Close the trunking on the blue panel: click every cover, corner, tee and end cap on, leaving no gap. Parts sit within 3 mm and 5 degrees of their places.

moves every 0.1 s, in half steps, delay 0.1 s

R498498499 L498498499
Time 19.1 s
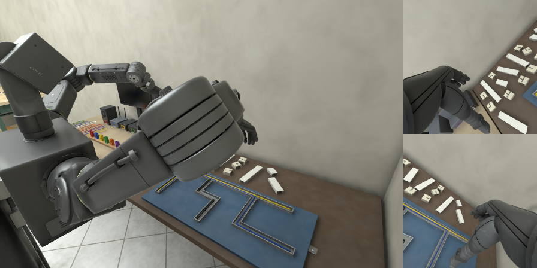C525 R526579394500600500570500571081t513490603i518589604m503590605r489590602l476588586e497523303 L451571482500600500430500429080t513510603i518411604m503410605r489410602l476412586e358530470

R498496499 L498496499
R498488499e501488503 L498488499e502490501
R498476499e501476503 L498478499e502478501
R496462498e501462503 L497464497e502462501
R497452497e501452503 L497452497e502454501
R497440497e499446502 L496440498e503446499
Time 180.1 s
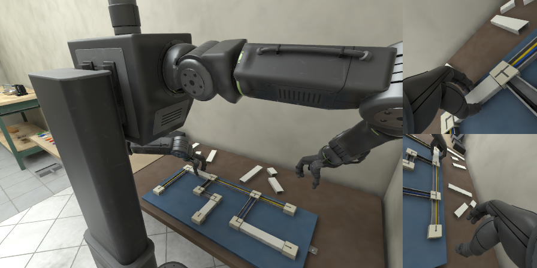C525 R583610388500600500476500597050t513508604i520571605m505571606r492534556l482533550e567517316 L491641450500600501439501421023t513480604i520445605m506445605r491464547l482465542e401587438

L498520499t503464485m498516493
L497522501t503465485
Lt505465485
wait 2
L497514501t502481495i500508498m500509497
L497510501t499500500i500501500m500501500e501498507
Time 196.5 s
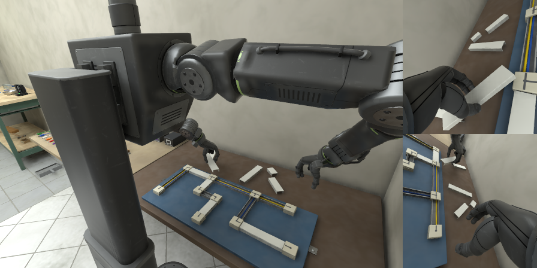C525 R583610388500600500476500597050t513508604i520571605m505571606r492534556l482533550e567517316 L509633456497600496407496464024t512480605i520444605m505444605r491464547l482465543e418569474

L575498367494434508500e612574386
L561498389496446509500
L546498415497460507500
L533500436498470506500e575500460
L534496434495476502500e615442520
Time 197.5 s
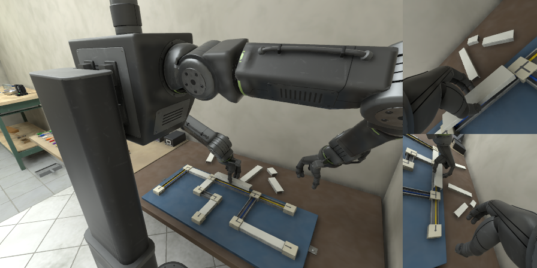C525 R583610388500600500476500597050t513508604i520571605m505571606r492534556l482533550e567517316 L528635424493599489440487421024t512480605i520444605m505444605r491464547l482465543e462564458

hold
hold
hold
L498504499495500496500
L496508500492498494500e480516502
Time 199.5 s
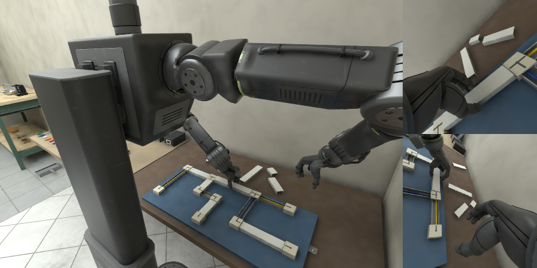C525 R583610388500600500476500597050t513508604i520571605m505571606r492534556l482533550e567517316 L527639423499600499441499419024t512480605i520444605m505443605r491464547l482465543e467561455

L498506499t503474491i498514496m500514495
L498514499t504467486i498517494m499517492e491516490
L497520501t504466485i498518493r500499500e486522486
L497518501t505465485i498519494m499518492e484524487
L497518501e486522488
L496520500t505464484i497517494e488522488
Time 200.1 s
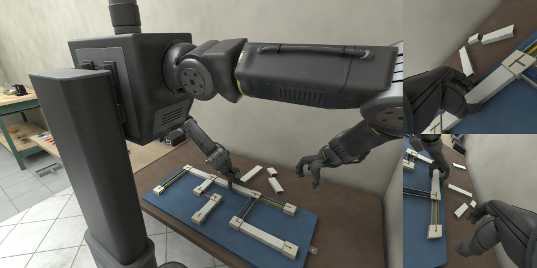C525 R583610388500600500476500597050t513508604i520571605m505571606r492534556l482533550e567517316 L527641423499600499441499419023t512480604i520445605m504445604r491464547l482465543e465565453

hold
hold
hold
L496512500t504471490i499513496m500512496
L496508500t501490498i500504499m500504499e492510494
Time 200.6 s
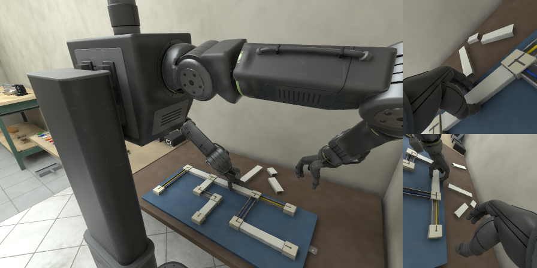C525 R583610388500600500476500597050t513508604i520571605m505571606r492534556l482533550e567517316 L527642423499600499441499419023t511481604i519445605m504445604r491464547l482465543e464566453

L496504500t500501500i500499500m500499500e493508495
L496500500t500501500i500499500m500499500e501500498
L496496498t500501500i500498500m500498500e510490502
L496488498t500501500i500498500m500498500e520476508
L499470497t500504500i500494500m500494500r500501501l500500501e543444516
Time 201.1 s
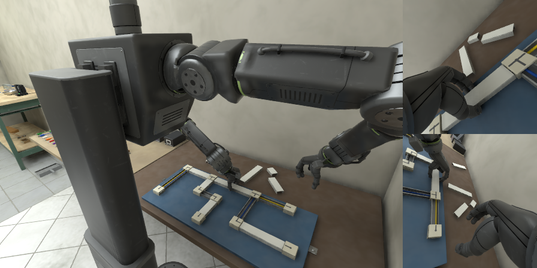C525 R583610388500600500476500597050t513508604i520571605m505571606r492534556l482533550e567517316 L527642424499600499441498419028t511484604i520443605m504443604r491464547l482465543e464566453

L495454507500504500500t501509499i500489500m500489500r500500503l501502502e550422530
L486452540499524502500t501509500i500488500m501488501r500501504l500501504e512428566
L474464578497548503500t501506500l500501503e456448601
L466476612492566508500r500502504e412458622
L463484625488574514500r500501504l500500501e397460617
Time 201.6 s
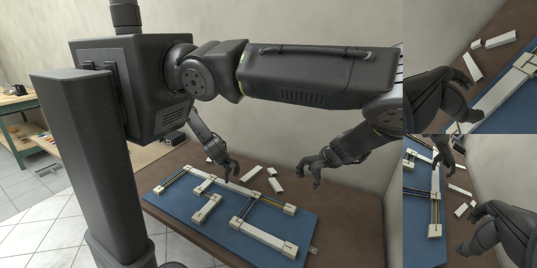C525 R583610388500600500476500597050t513508604i520571605m505571606r492534556l482533550e567517316 L524634433497600498425496434050t512493604i519430605m505430605r491465552l482467547e463552469

L465486626486572524500t500499500r500501503l501500501e406458595
L469486617482570534500t500499500l501500501e438446572
L474484608483566541500r500500501l500500501e480428548
L478484606487564542500l500500501e503432529
L476484609492564534500l500500501e496454520
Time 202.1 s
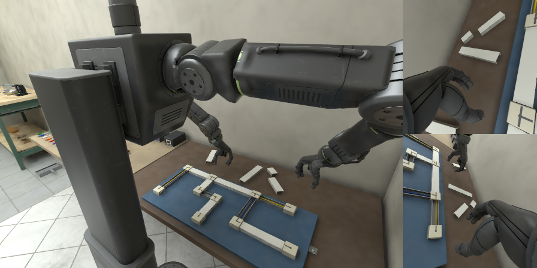C525 R583610388500600500476500597050t513508604i520571605m505571606r492534556l482533550e567517316 L517632456473596494407473475050t512492604i519430605m505430605r491466555l482467548e451544483

L471490611497568518500l500500501e479476519
L464498608497566492500l500500501e448494526
L462508601493562469500
L463514595490546450500l501500501
L465524589489530443500
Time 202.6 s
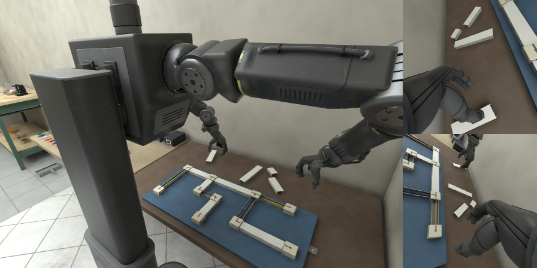C525 R583610388500600500476500597050t513508604i520571605m505571606r492534556l482533550e567517316 L510631481476597504406476524050t512492604i519430605m505429605r491466555l482467549e439539489

L470534576492516451500
L475542559495506465500
L484532534497502481500
L490518513
hold
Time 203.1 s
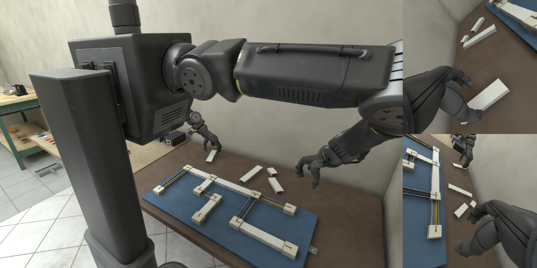C525 R583610388500600500476500597050t513508604i520571605m505571606r492534556l482533550e567517316 L507638492500600500405500530050t512492604i519430605m505429605r491466555l482467550e426552486

hold
hold
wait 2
L496514498t500494500i500505500m500505500
L496530498
L494534498i500505500m500505500
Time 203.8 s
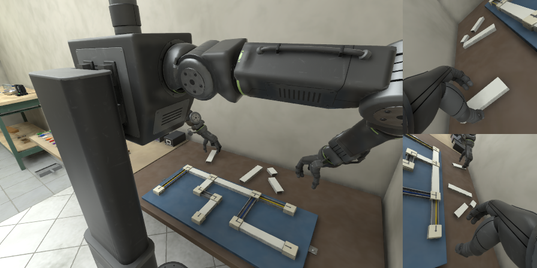C525 R583610388500600500476500597050t513508604i520571605m505571606r492534556l482533550e567517316 L507639492500600500405500530045t512490604i519432605m505432605r491466555l482467550e427554485

L496528498t500496500i500505500m500505500
Lt500496500i500505500m500505500
Lt500496500m500505500
Lt500496500i500504500m500505500
Lt500496500i500504500m500505500
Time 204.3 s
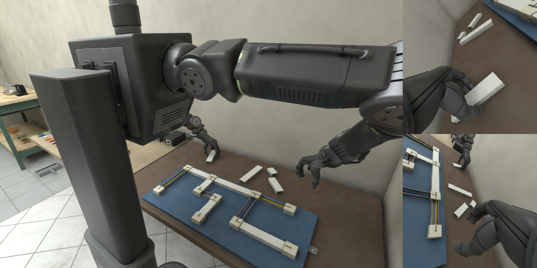C525 R583610388500600500476500597050t513508604i520571605m505571606r492534556l482533550e567517316 L507644492500600500405500530032t513483604i519439605m505439605r491466555l482467550e428557483

Lt500496500i500504500m500505500
Lt500496500i500504500m500505500
Lt500499500i501500500m500501500
Lt501491498i500503499m500504498
Lt501482495i499506498m500508496r500500497l500500498
Lt502477492i499510497m499511495
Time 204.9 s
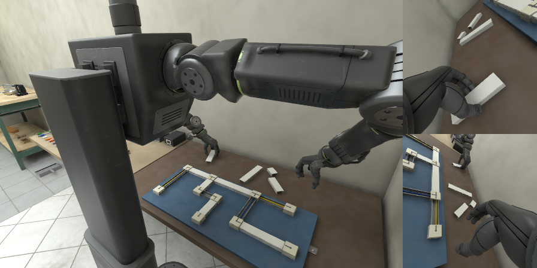C525 R583610388500600500476500597050t513508604i520571605m505571606r492534556l482533550e567517316 L507644492500600500405500530026t513482605i520442605m505443606r491466555l482467550e428556483

L498490499t502478493
L498480499i499511497m499512495r500500498l501500498
L498466499m500512496r500500498
L498456495500502500500r500500498l501499498e493464523
L506450470500504500500
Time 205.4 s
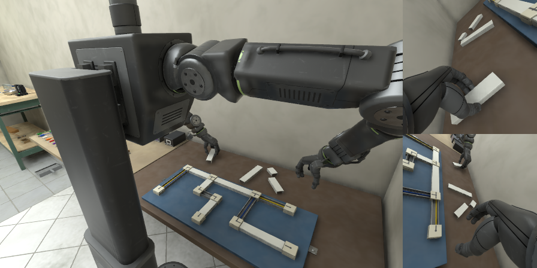C525 R583610388500600500476500597050t513508604i520571605m505571606r492534556l482533550e567517316 L507641492500600500405500530024t513480604i520443605m505443605r492466552l482467547e427555485

L514452441500508500500r500500498l500500498
L524466402500510500500
L531480372498512499500
L535492354498514499500r500499498l500499499
L535496348498514499500
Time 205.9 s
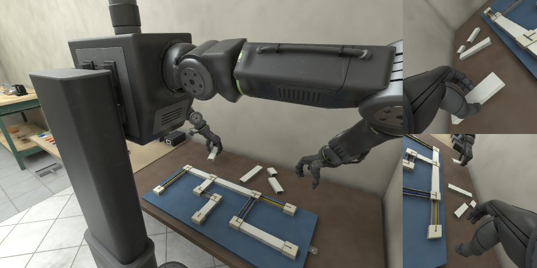C525 R583610388500600500476500597050t513508604i520571605m505571606r492534556l482533550e567517316 L511633478500600501407500535024t513480604i520443605m506443605r492466549l482467544e429546489

L536496346500514500500
L536498346498512499500
L535498348499512497500
L537498349496512494500
L537498349494514493500
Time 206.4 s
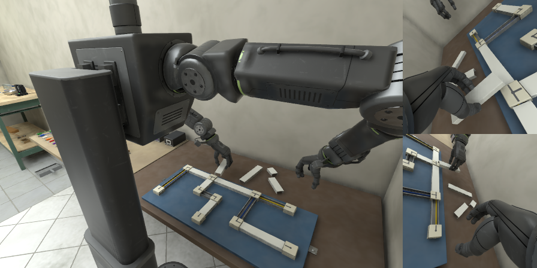C525 R583610388500600500476500597050t513508604i520571605m505571606r492534556l482533550e567517316 L520633443500600500411500546024t513480604i520443605m506443605r492465548l482465544e442554481

L536498350493514491500
L536498350493514491500e550550432
L534498352494514489500e550548426
L533498358494512489500e549542423
L531500368494512489500e544538421
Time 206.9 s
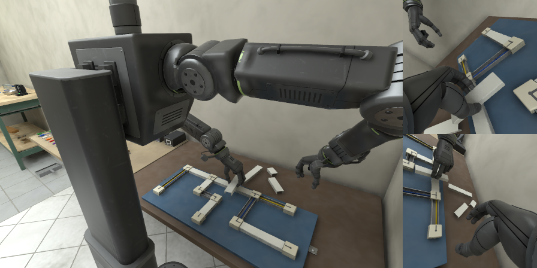C525 R583610388500600500476500597050t513508604i520571605m505571606r492534556l482533550e567517316 L529633411506600495416508554024t513480604i520443605m506443605r492465548l482465544e453565467

L526504392495510491500e531538426
L517510418497508492500e516536435
L509508452e505526457
L502504479e501514477
hold
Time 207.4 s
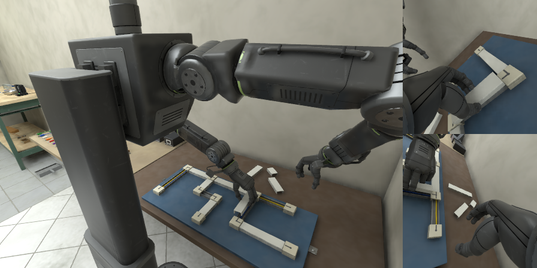C525 R583610388500600500476500597050t513508604i520571605m505571606r492534556l482533550e567517316 L534634392511599492420514559024t513480604i520443605m506443605r492465548l482465544e456571455

hold
hold
hold
hold
L499506502495502507500
L502512505490504509500e520486500
